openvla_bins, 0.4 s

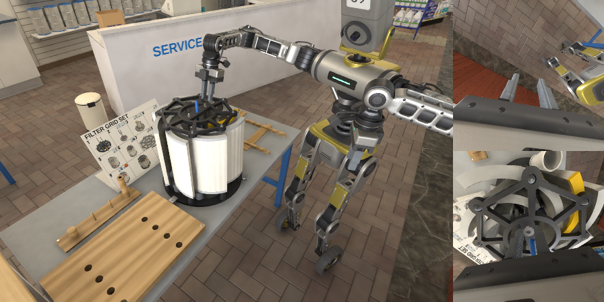R -80 -225 1076, -13 87 47, 81 37 -45, 23. L 361 27 745, 1 78 63, 29 -61 74, 39. Base. Camera 887, 0 -77 -63

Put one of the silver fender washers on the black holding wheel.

125 133 128 132 129 127 0 128 128 128 128 128 128 90 128 128 128
